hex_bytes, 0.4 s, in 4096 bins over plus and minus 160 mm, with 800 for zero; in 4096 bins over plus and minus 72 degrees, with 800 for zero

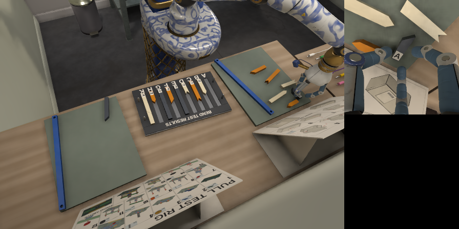R 564 707 527, -3 100 -1, 88 3 47, 38, tips 0 -27 146, 23 14 147, -23 13 146. Base. Camera 751, 2 87 50, 100 -3 0

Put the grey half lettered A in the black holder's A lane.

8018058C5800800800BBA800800800800800800800800800800800800
